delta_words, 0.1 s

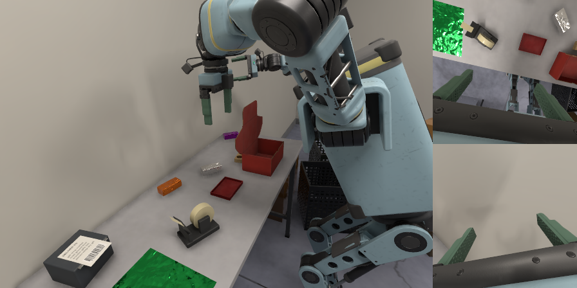R 88 130 1254, -98 11 16, 2 -75 66, 110. L -6 187 632, 0 100 0, 49 0 87, 110. Base. Camera 565, -3 41 91, 100 7 0

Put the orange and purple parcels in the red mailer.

R right 0 L left 7 up 1 near 8 tipaway 2 ccw 3 B500500500
